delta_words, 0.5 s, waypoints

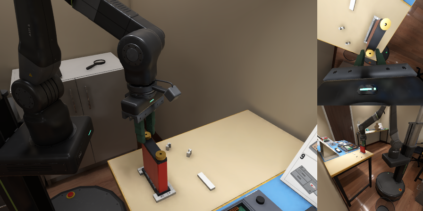R -47 364 477, 0 100 0, -54 0 -84, 32. Base. Camera 504, -2 51 86, 100 4 0

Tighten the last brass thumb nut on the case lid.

R down 1 away 1 cw 18 close 19 B500500500
